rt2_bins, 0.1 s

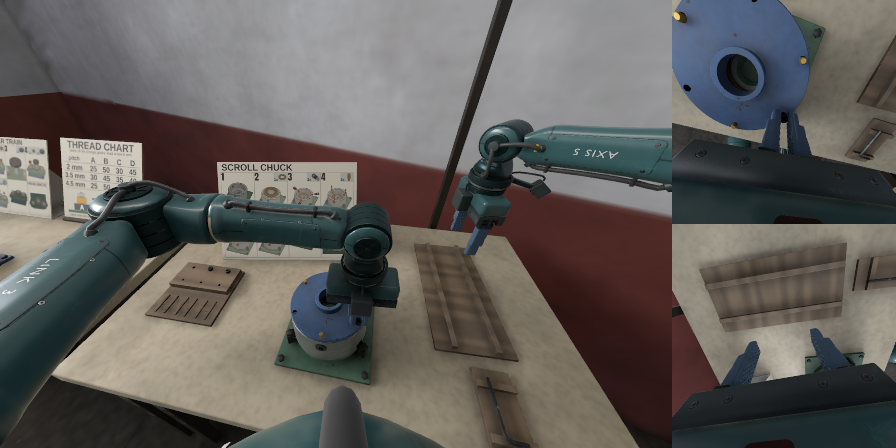R 509 -272 200, 0 0 -100, -100 4 0, 71. L 354 -36 128, 0 -1 -100, -9 -100 1, 11. Base. Camera 117 1 526, 80 2 -60, 2 -100 0

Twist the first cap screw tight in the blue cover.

0 128 128 128 128 128 128 90 128 128 128 128 128 83 255 128 128 128
